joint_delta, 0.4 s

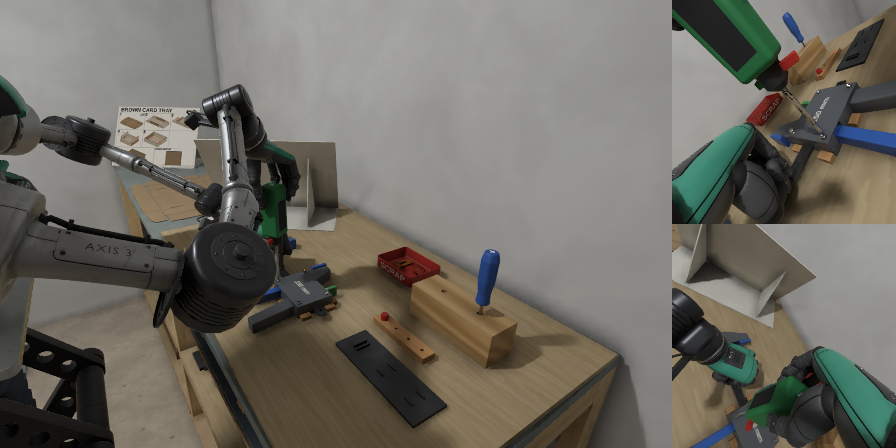R joints 63 11 -56 100 38 -90 33, 479 78 235, 3 -4 -100, 85 53 0, 36, tips 15 21 124, 21 71 125, 4 71 125, -13 71 121, -27 66 109. L joints 62 57 -89 102 41 -19 32, 514 133 41, 23 -17 -96, -75 60 -28, 0, tips 21 -44 81, 17 -51 125, 6 -43 74, -10 -40 66, -22 -38 59. Torso joints 340. Base. Camera 190 -629 508, 49 77 -40, 84 -53 0

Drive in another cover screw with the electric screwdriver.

R495501495493498506498485t503540485i499479493m501488496r501495499l500500500 L501494493490506500495500t500500500i499498500m500500500r500501500l500500500 B500500500
